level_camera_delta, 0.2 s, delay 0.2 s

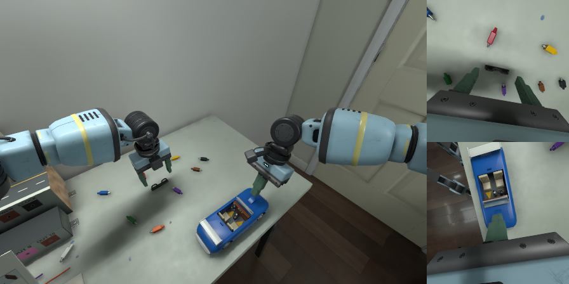R 124 482 318, -28 94 -21, -61 0 79, 0. L -191 518 405, 0 100 1, 77 0 64, 79. Base. Head 0 42. Camera 575, 0 67 74, 100 0 0

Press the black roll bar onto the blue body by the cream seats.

R500500500500500500501 L500537498500501500500 B500500500
